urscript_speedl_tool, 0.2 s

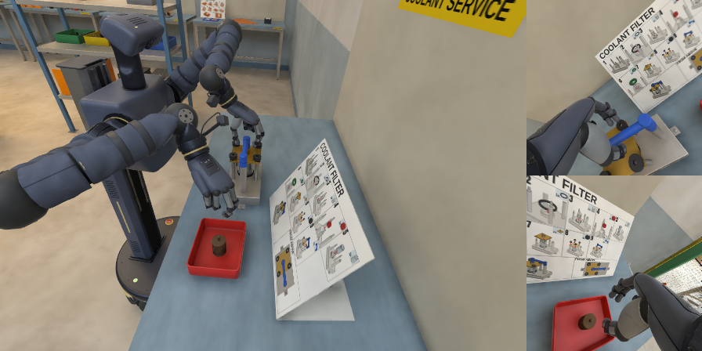R -77 455 448, 0 100 0, 73 0 -69, 38, tips 15 20 124, 24 73 126, 6 73 125, -10 40 66, -21 39 59. L -29 439 728, 0 100 0, -100 0 3, 40, tips 15 -19 124, 24 -74 126, 7 -74 125, -10 -40 62, -21 -40 57. Base. Camera 1497, 4 62 78, 100 -6 0

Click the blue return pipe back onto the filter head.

speedl(in_tool([0.000, 0.000, 0.000, 0.00, 0.00, 0.00]), a=5) # right
rq_move(154) # right
set_thumb([0.000, 0.000, 0.000]) # right
set_index([0.000, 0.000, 0.000]) # right
set_middle([0.000, 0.000, 0.000]) # right
set_ring([0.000, 0.000, 0.000]) # right
set_little([0.000, 0.000, 0.000]) # right
speedl(in_tool([-0.067, -0.001, -0.097, 0.00, 0.00, 0.00]), a=5) # left
rq_move(146) # left
set_thumb([0.000, 0.000, 0.000]) # left
set_index([0.000, 0.000, 0.000]) # left
set_middle([0.000, 0.000, 0.000]) # left
set_ring([0.000, 0.001, 0.005]) # left
set_little([0.001, 0.003, 0.008]) # left
set_base([0.000, 0.000, 0.00])
